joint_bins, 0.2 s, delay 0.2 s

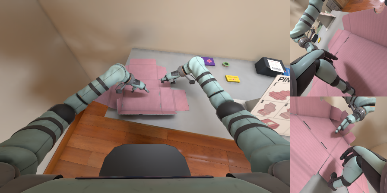R joints 48 28 -21 61 107 -91 -53, 567 -153 33, 10 14 -99, 0 99 14, 28, tips 13 11 90, 13 68 91, 5 36 63. L joints 48 27 -41 86 91 -78 -27, 494 25 46, 13 -2 -99, 2 100 -2, 60, tips 13 11 103, 13 -89 104, 5 -36 63. Torso joints 252. Base. Head 0 52. Camera 128 -3 583, 52 0 -85, -1 -100 0

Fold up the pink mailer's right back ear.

128 128 128 126 128 128 127 87 128 128 128 128 128 128 128 128 128 125 124 127 119 125 134 118 192 128 128 128 128 128 128 128 128 128 128 128 128 128 128 128
